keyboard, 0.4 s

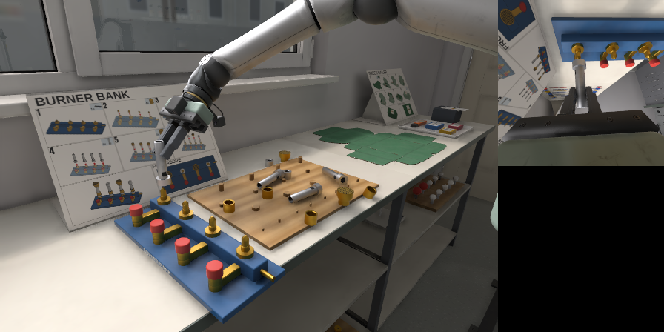R -180 199 597, -46 69 -57, 78 0 -63, 19. Base. Camera 358, 0 36 93, 100 -1 0

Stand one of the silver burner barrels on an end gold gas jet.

> a3 f4 w1 k1 j1 x18
